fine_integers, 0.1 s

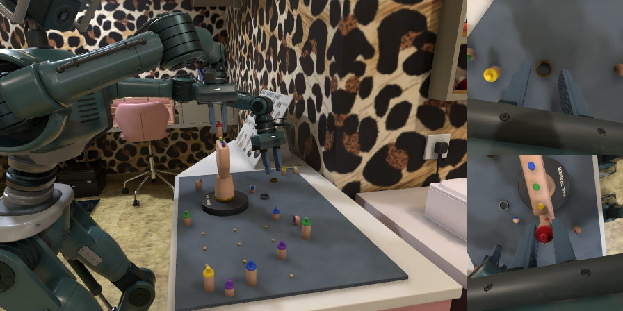R 441 26 213, 0 -26 -96, -100 0 0, 19. L 623 105 52, 13 -22 -97, -87 -50 0, 37. Base. Camera 355 -815 386, 14 95 -29, 99 -16 -3
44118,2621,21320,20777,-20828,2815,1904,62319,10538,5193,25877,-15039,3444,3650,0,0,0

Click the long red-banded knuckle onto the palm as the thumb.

44102,2480,19970,20786,-20821,2813,0,62318,10547,5185,25877,-15038,3441,3650,-2,0,0
